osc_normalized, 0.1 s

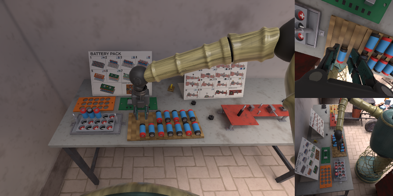R 583 148 109, -4 -1 -100, 27 -96 0, 36. Base. Camera 131 17 665, 71 16 -69, 21 -98 0

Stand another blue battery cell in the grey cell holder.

[-0.005, -0.005, -0.044, 0.000, 0.000, 0.000, 0.36, 0.000, 0.000, 0.000]
